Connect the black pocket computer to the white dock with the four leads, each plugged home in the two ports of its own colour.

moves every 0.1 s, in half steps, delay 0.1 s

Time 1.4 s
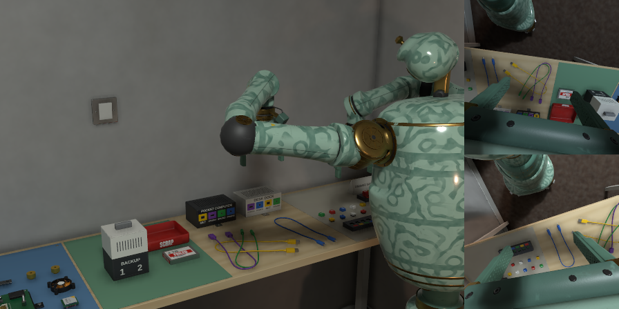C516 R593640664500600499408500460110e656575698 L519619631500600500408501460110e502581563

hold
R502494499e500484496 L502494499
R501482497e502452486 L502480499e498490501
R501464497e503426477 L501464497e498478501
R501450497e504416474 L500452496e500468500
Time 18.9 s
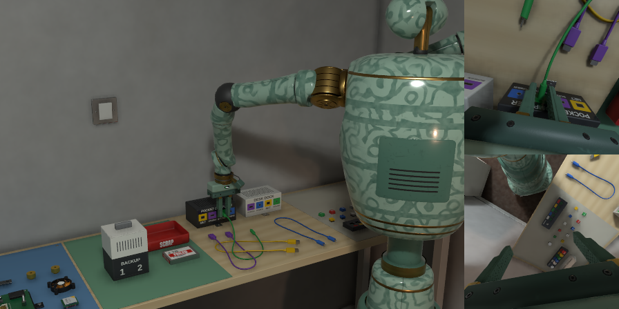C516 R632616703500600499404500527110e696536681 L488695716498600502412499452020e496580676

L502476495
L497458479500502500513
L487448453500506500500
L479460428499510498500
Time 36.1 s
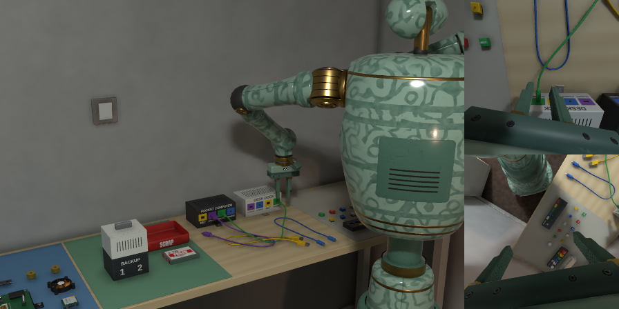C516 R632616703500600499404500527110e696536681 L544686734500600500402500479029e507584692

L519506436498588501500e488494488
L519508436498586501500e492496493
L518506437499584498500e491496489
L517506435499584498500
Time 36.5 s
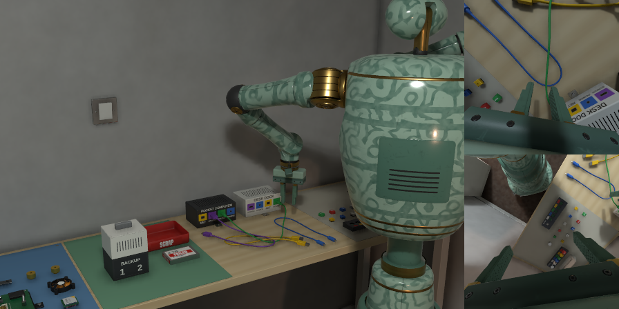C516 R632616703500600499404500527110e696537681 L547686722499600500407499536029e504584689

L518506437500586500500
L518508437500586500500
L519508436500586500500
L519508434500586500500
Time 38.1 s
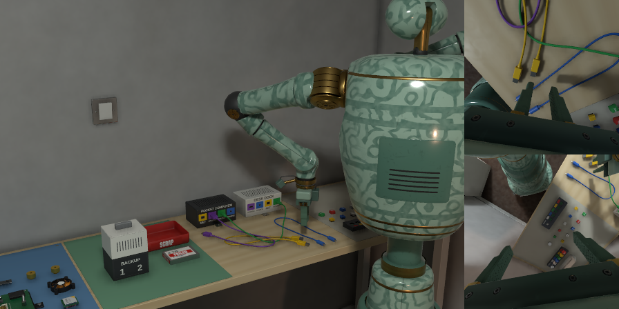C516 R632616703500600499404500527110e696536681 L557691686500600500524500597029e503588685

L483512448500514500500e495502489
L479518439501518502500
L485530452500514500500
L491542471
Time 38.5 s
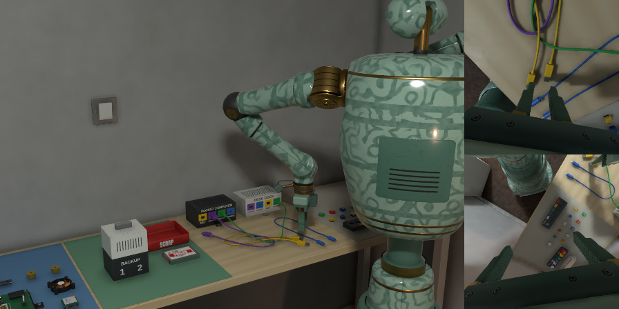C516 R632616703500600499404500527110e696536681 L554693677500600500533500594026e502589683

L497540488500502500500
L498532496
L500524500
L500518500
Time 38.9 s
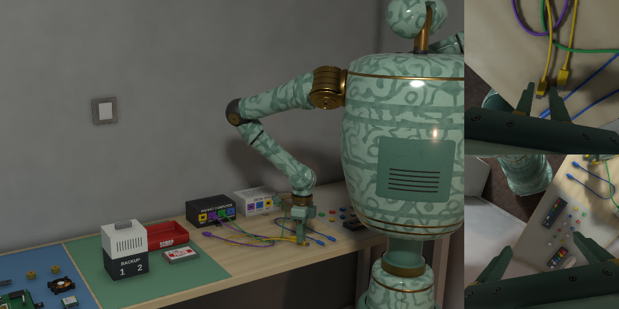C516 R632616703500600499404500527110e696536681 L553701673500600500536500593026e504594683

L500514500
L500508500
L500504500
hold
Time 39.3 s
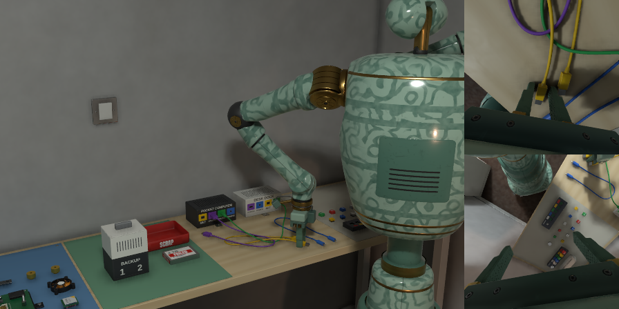C516 R632616703500600499404500527110e696536681 L553705673500600500536500593026e506596684

hold
L500502500500500500474
hold
hold
hold
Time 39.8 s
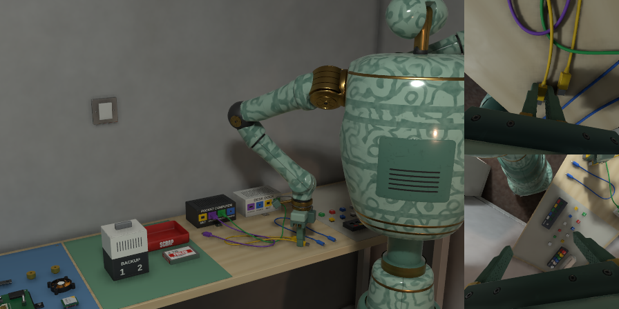C516 R632616703500600499404500527110e696536681 L553705674500600500536500593014e506596684

L501488497
L505466496
L506440504500484500500
L504420518499458498500
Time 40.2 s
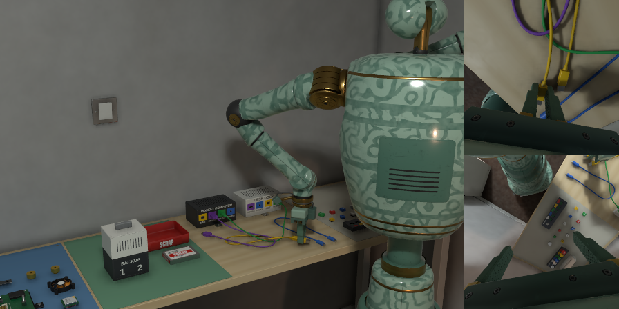C516 R632616703500600499404500527110e696536681 L554700673500600500535500594014e504594683

L498426538500432496500
L488452556499414494500
L483480569499408494500
L478494578502406495500
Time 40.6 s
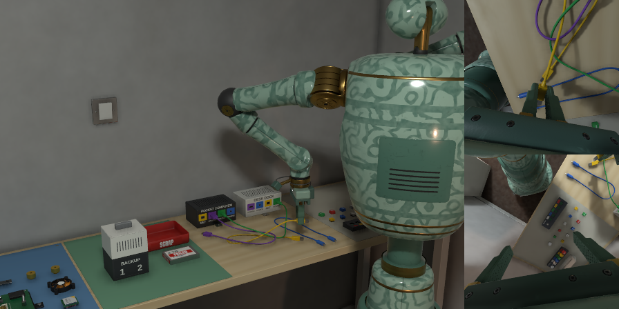C516 R632616703500600499404500527110e696536681 L553688681502600501492500600014e498584678

L477500581503406497500
L476500579503406497500
L476500577505406496500
L474502578505406498500e506498513
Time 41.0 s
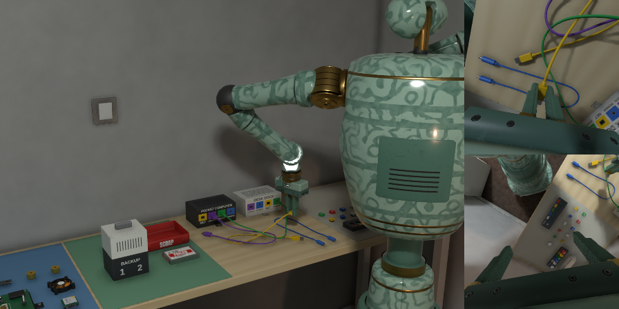C516 R632616703500600499404500527110e696536681 L547687699504600505424500565014e497582677

L476502577505406498500e509498520
L474500578506406499500e512504521
L474502578504408500500
L472504579505408502500
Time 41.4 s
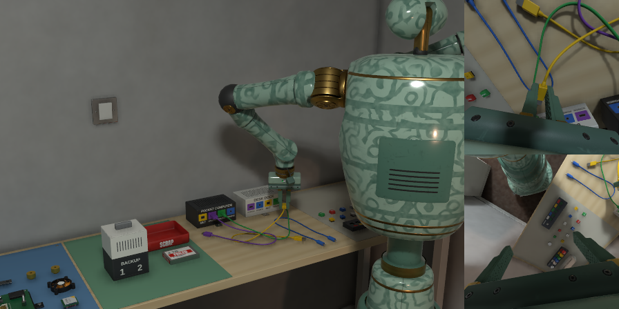C516 R632616703500600499404500527110e696536681 L542688716500599511400500501014e499582681

L472512579505422502500
L472526574503450501500
L478534558503476501500
L485534535
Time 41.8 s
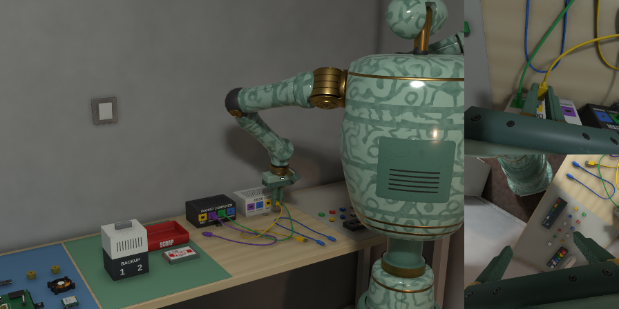C516 R632616703500600500404500527110e696536681 L536691730494599512410500456014e503586687

L491524515
L497510503500500500500
hold
hold
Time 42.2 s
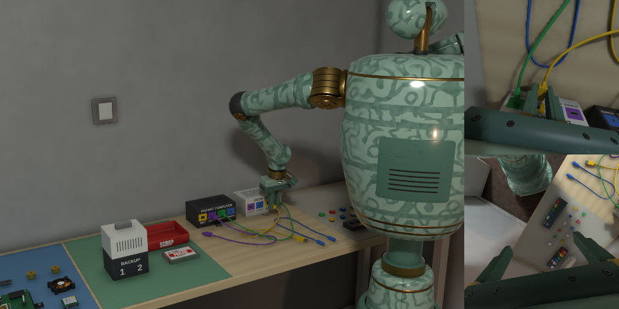C516 R632616703500600499404500527110e696536681 L534696735493599512412500452014e507589690

hold
L498500501
L498500505
L498500510
L496500511
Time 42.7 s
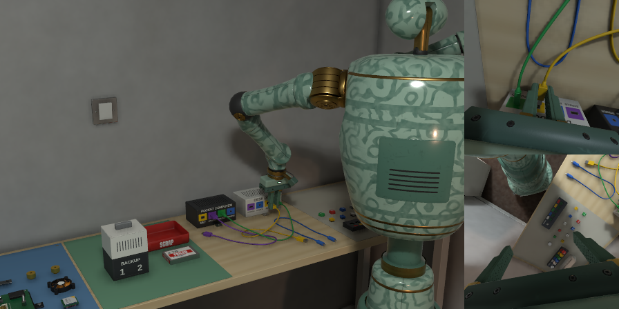C516 R632616703500600499404500527110e696536681 L534696736493599512412500452014e507589690

L493500510
L493498510
L496498511
L494498511
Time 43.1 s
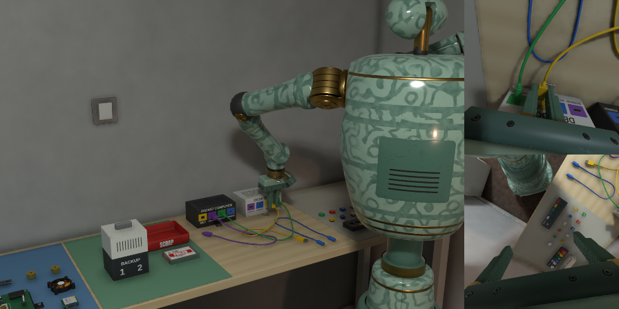C516 R632616703500600499404500527110e696536681 L533696738493599512412500453014e508590691

L493498514
L492498517503498501500
L490498518505498502500
L489500520506500504500
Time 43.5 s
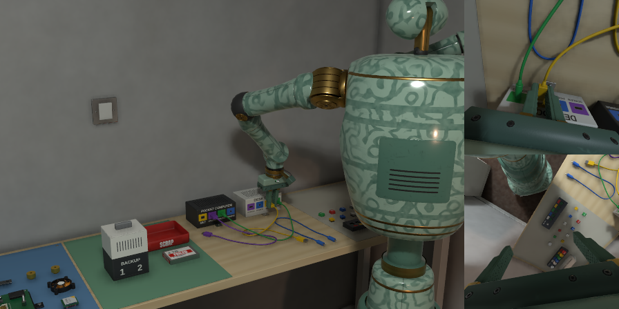C516 R632616703500600500404500527110e696536681 L532696739494599511412500452014e508590691

L487500524507500506500
L488498523505500502500
L488498523502500499500
L489498520500500500500
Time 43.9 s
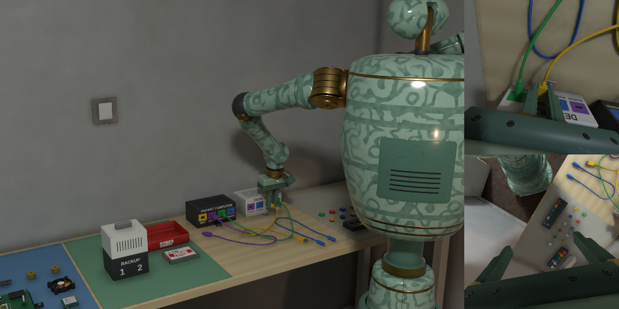C516 R632616702500600500404500527110e696536681 L532696740493599512412499452014e509590691

L492498517500500500500
L494498511
L495498509
L497498503505500502500
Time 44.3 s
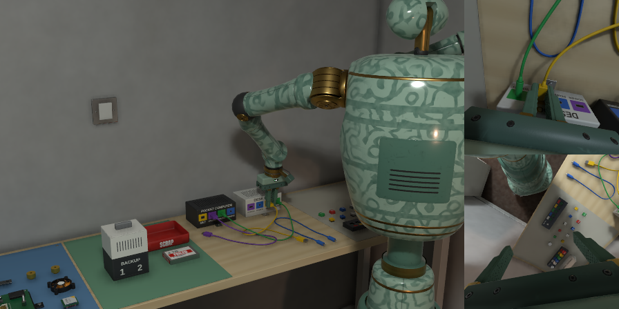C516 R632616703500600500404500527110e696536681 L532696740494599509412500452014e509590692

L500498500
L502498499505500502500
hold
hold
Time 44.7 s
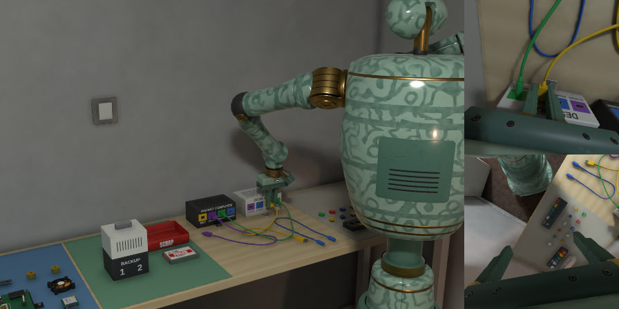C516 R632616703500600499404500527110e696536681 L532696740493599511412500452014e508590691

L502498499500500500510
hold
hold
hold
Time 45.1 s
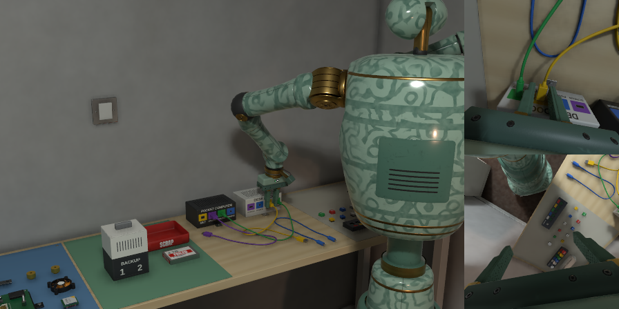C516 R632616703500600499404500527110e696536681 L532696740493599511413500452024e508590691

L499498498
L500482496
L500462491500500500509
L479446472500494500500
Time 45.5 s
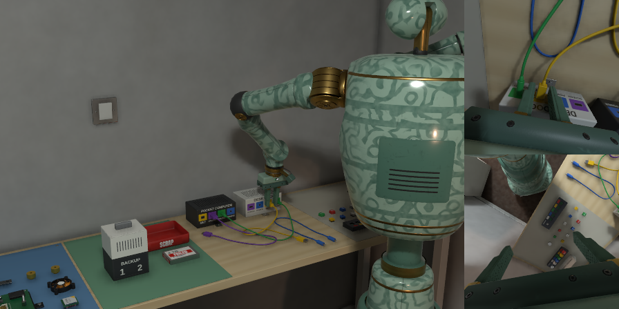C516 R632616703500600499404500527110e696536681 L532694740493599512412500452033e507589691

L451440454497486499500
L421454441494476496500
L401476437493468494500
L392490435493462494500
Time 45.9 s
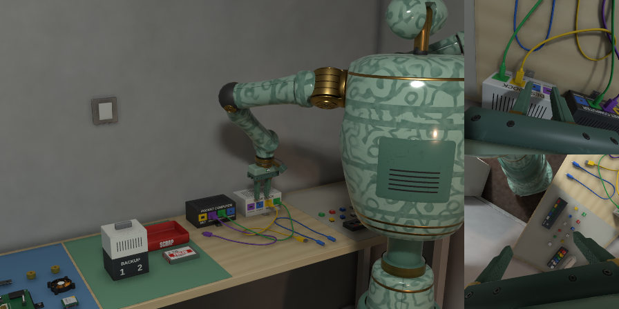C516 R632616703500600499404500527110e696536681 L520683730494599509419500441033e499580681

L392494437492462493500
L392494437492462493500
L394494440495462494500
L405496446496470495500
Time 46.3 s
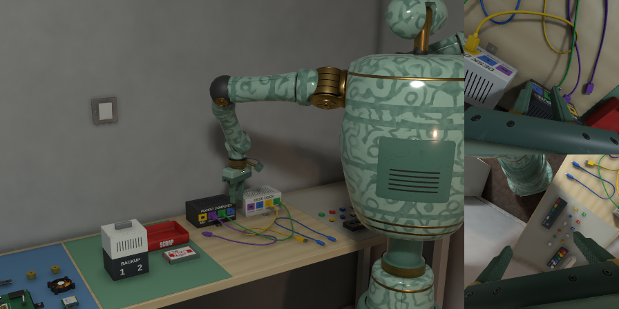C516 R632616703500600499404500527110e696536681 L497682717497600502439500421033e492573669

L419496453496478495500
L440496465498486496500
L459496477
L479498488
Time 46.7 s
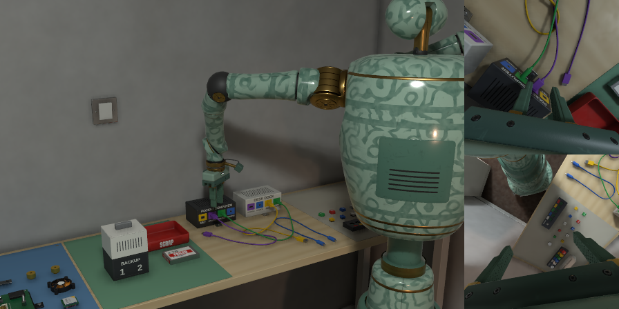C516 R632616703500600499404500527110e696536681 L482681709500600501451501413033e491569664

hold
hold
hold
hold
L493508479
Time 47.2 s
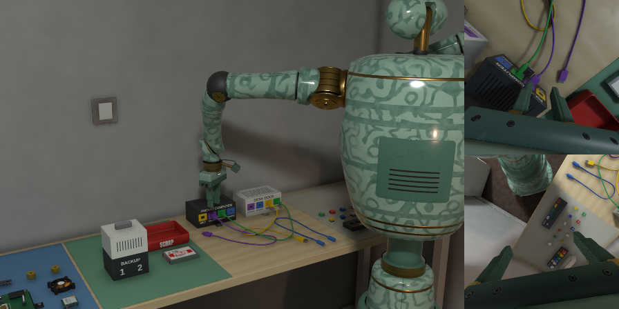C516 R632616703500600499404500527110e696536681 L479681707500600501451500413033e490569663

L486522458
L480542441498502501500
L479558435
L483566453
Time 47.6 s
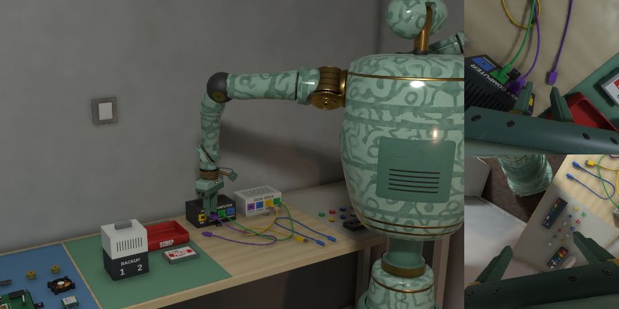C516 R632616703500600499404500527110e696536681 L476688698500600500450500413033e490570663

L488566474
L496552491
L498536496
L499524498
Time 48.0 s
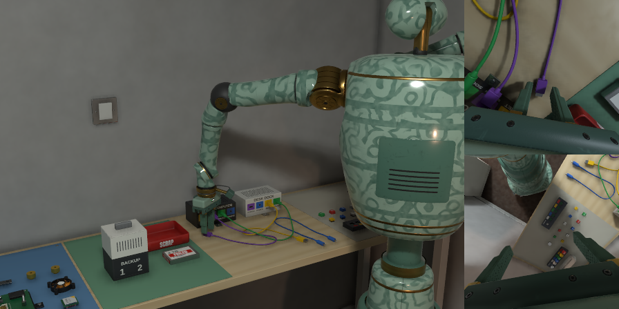C516 R632616703500600499404500527110e696536681 L474699693500600500450500413033e493578669

L500518500
L502514499
L502508499
L500504500
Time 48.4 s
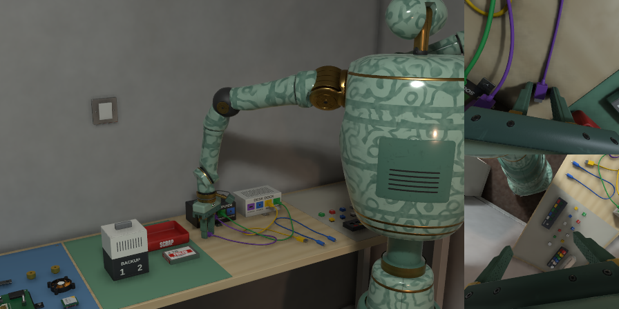C516 R632616703500600499404500527110e696536681 L474704693500600500450500413033e494583671

hold
hold
hold
L500504500499500498467
hold
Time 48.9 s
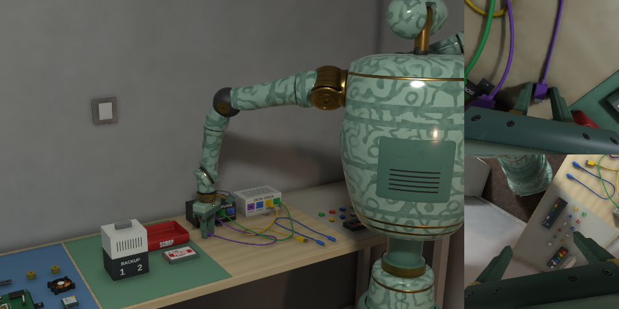C516 R632616703500600499404500527110e696536681 L474704693500600500450500413033e494583671

hold
hold
L501492502
L499474503
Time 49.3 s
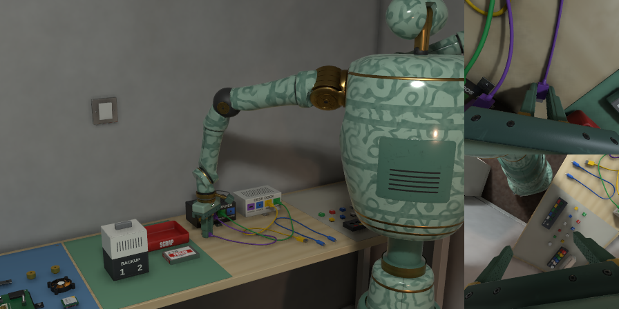C516 R632616703500600499404500527110e696536681 L474704693500600500450500413018e494583671

L501446506500504500500
L507420515500510500500
L529422526500520500500
L562446544500528500500
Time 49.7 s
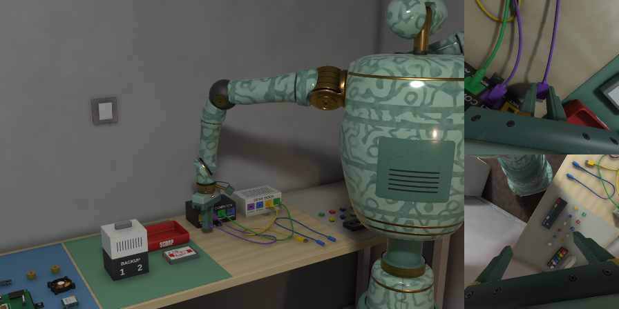C516 R632616703500600499404500527110e696536681 L475694695500600500447500415018e492574667

L585474558500532500500
L594494563500534500500
L597502564500534500500
L595502560500534500500
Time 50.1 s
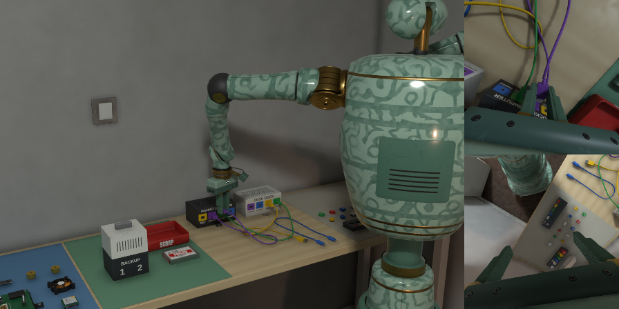C516 R632616703500600499404500527110e696536681 L488687704500600500432499427018e491571666

L594504558502532499500
L593506559502530499500
L578514555500522500500
L554526546500512500500
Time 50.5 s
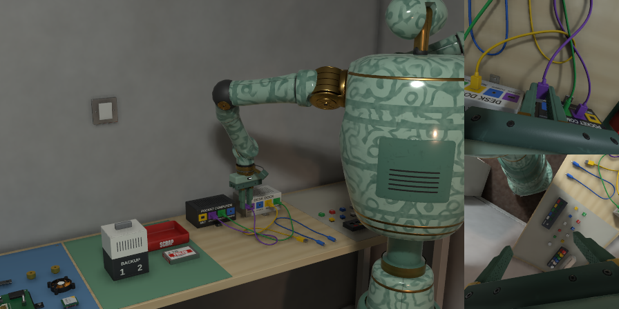C516 R632616703500600499404500527110e696536681 L510688718500600500415500448018e495578674

L527532536
L508530523
L499520512
L497508503
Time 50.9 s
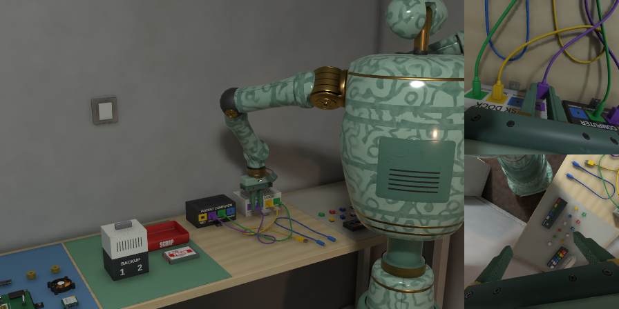C516 R632616703500600499404500527110e696536681 L518693726500600500412500452018e500585682

hold
hold
L500500500
L496500506501500502500
L495500509e504498509
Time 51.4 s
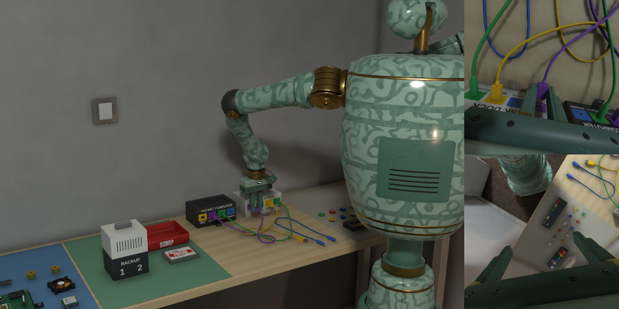C516 R632616703500600499404500527110e696536681 L517695727500600500412500452018e501586682

L493498510
L494498511
L493498510
L495500509
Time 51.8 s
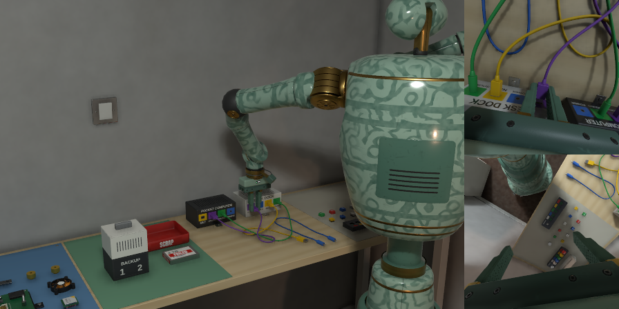C516 R632616703500600499404500527110e696537681 L516696729499600500412499452018e501586684

L494498511503500501500
L493498514503500503500
L492500517505500502500
L491500519506500504500
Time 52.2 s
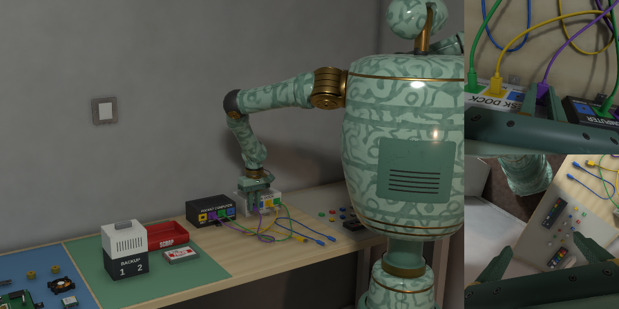C516 R632616703500600500404500527110e696537681 L516696730499600500412499452018e502587684

L488500523508500503500
L489498520504500500500
L494498516500500500500
L494498516500500500500
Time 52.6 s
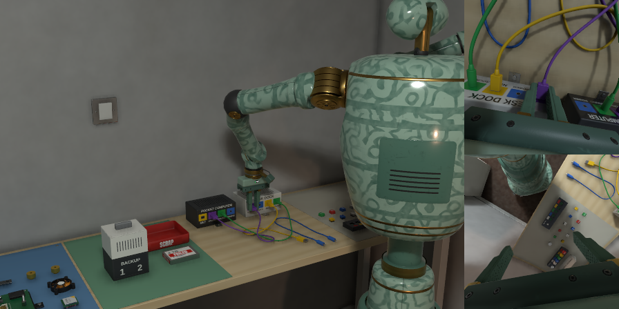C516 R632616703500600500404500527110e696537681 L515696731499600501412499452018e502587685

L493498514500500500500
L496498511
L497498508
L499498503
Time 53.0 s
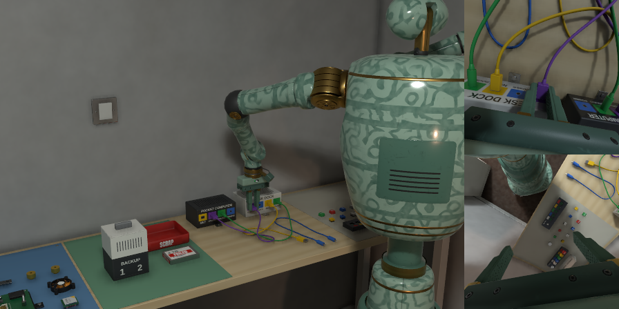C516 R632616703500600500404500527110e696537681 L515696731499600498412499452018e503587685

L502498499504500500500
hold
L502498499
hold
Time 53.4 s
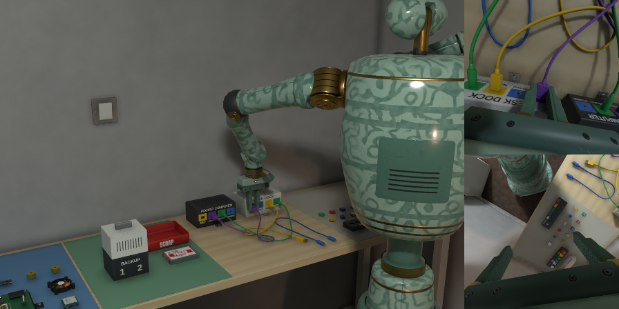C516 R632616703500600499404500527110e696537681 L515696731499600500412499452018e502587685

hold
L502498499501502502510
hold
L502498499500500500500
hold
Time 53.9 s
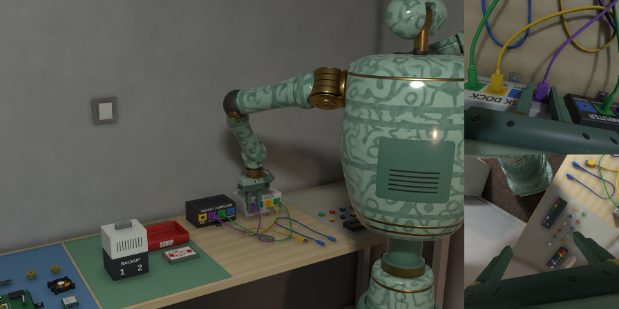C516 R632616703500600499404500527110e696537681 L515696731498600501412499453028e502587685

L501490497
L502472495
L513456485502510499500
L533452467502532499500
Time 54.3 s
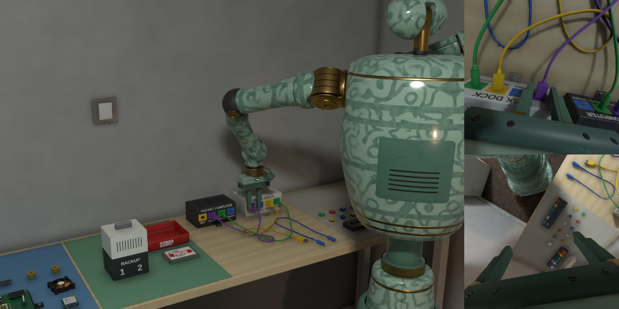C516 R632616703500600499404500527110e696537681 L515693731498600500412499452028e501585683

L550460455500556500500
L552480455498574501500
L549496458498586501500
L545506460500590500500
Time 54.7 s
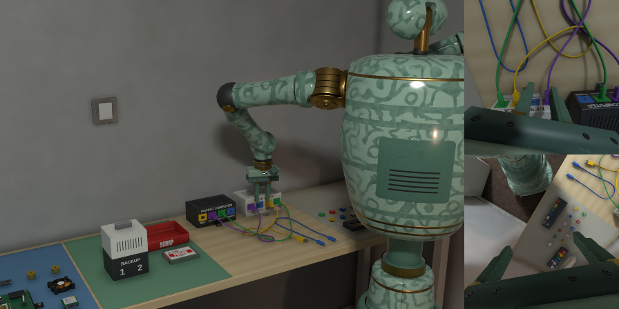C516 R632616703500600499404500527110e696537681 L524685723499600501401499487028e497580678

L546506462499590498500
L546506462497590499500
L546506462498590501500
L546506462500590500500e507506510
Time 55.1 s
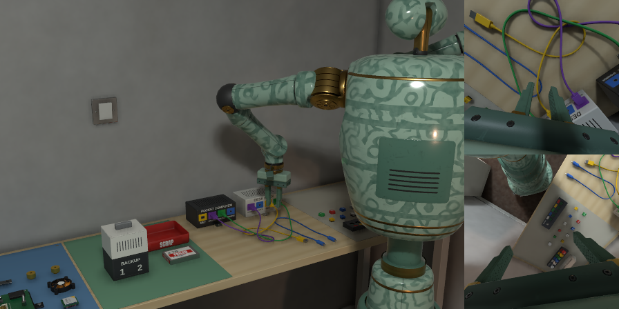C516 R632616703500600499404500527110e696537681 L533686716499600501410499545028e497581678

L544506462500590500500e508506512
L544506462500590500500e510510513
L544506462500590500500
L546506462500590500500
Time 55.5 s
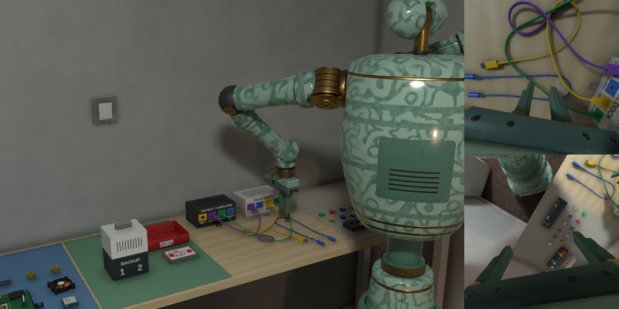C516 R632616703500600499404500527110e696536681 L544688707500600501465499594028e499583680

L546506462500590500500
L544506461500590500500
L545506460500584500500
L550506460501576502500
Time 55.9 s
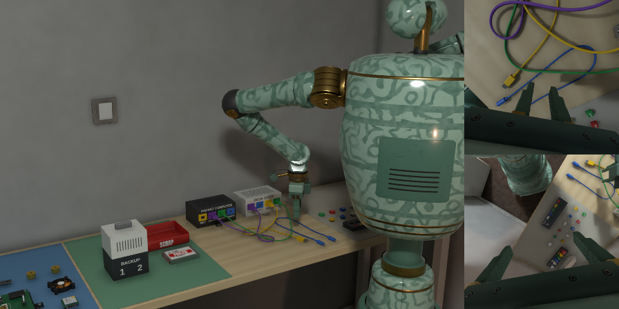C516 R632616703500600499404500527110e696536681 L553690699500600501531499595028e501587683

L546506462501558502500
L536506468500532500500
L522504481
L511500491
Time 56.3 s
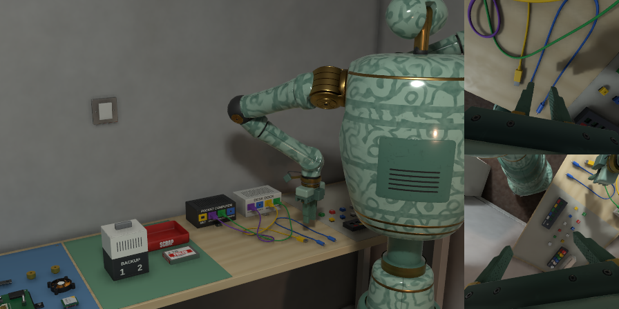C516 R632616703500600499404500527110e696536681 L563691691500600501568499574028e506592687

hold
hold
hold
L487502491500502500500
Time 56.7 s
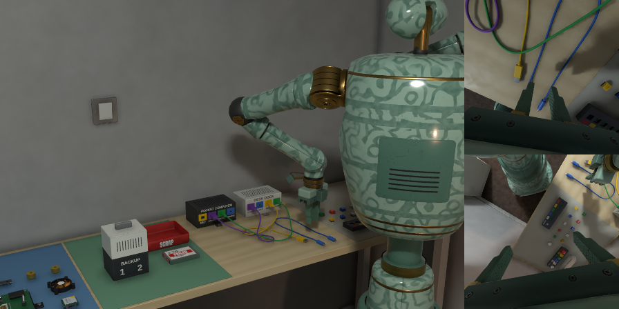C516 R632616703500600499404500527110e696536681 L564691690500600501568499574028e506593687

L474504481
L459510468498504501500
L451518461497506499500
L459532468499506498500
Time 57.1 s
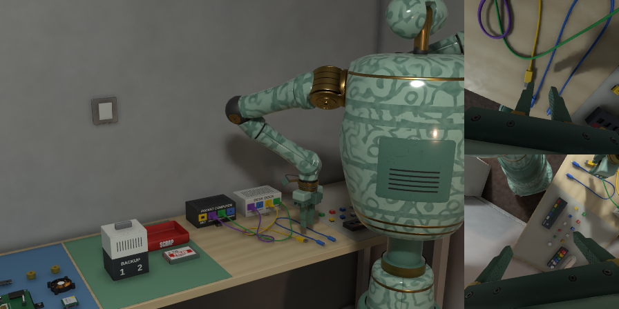C516 R632616703500600499404500527110e696536681 L559692686500600500569500572028e504591684

L477540482e504510500
L492540493
L500532500
L499524498
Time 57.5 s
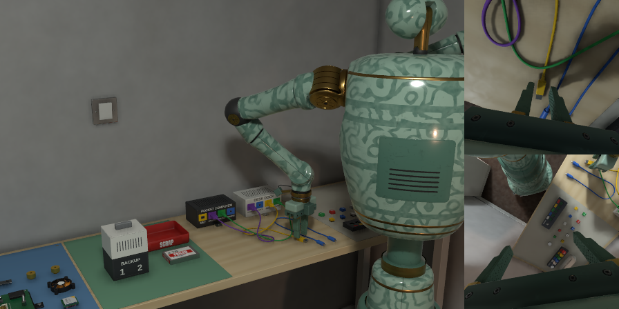C516 R632616703500600499404500527110e696536681 L553701682500600500571500570028e503593683

L499518498
L500512500
L500508500
L500504500
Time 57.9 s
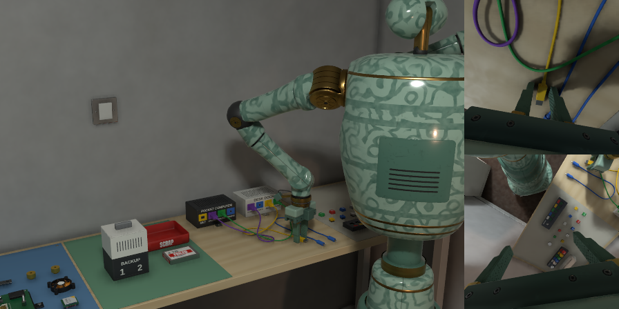C516 R632616703500600499404500527110e696536681 L553705682500600500571500570028e505595684

hold
hold
L500504500500500500472
hold
hold
